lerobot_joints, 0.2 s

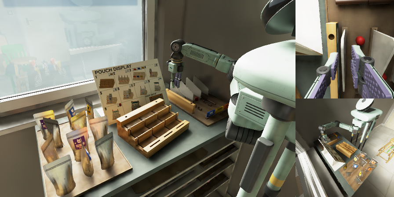R joints 57 102 -79 80 101 -102 -155, 778 -157 111, 0 0 -100, 0 -100 0, 22. Torso joints 601. Base. Camera -19 571 585, 74 -48 -48, -55 -84 0
{"j1.pos": 57.0, "j2.pos": 102.5, "j3.pos": -79.4, "j4.pos": 80.0, "j5.pos": 100.7, "j6.pos": -102.2, "j7.pos": -154.8, "grip.pos": 18, "t1.pos": 601.2, "forward.pos": 0.0, "left.pos": 0.0, "turn_left.pos": 0.0}

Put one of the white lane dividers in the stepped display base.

{"j1.pos": 57.2, "j2.pos": 102.2, "j3.pos": -80.1, "j4.pos": 80.4, "j5.pos": 100.6, "j6.pos": -101.4, "j7.pos": -154.7, "grip.pos": 18, "t1.pos": 601.5, "forward.pos": -0.2, "left.pos": 0.3, "turn_left.pos": 0.0}
